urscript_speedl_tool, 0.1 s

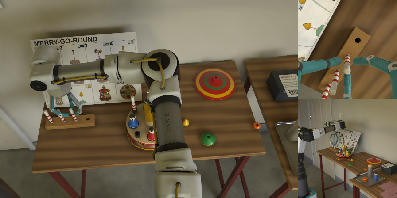R -344 889 582, 0 100 0, 11 0 -99, 26, tips 0 -19 199, 16 10 200, -17 10 200. Base. Camera 979, -4 81 58, 100 4 0

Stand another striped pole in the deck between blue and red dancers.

speedl(in_tool([0.000, 0.000, 0.000, 0.00, 0.00, 0.00]), a=5)
rq_move(234)
set_thumb([0.000, 0.050, 0.000])
set_index([-0.020, -0.010, 0.000])
set_middle([0.050, -0.030, 0.000])
set_base([0.000, 0.000, 0.00])
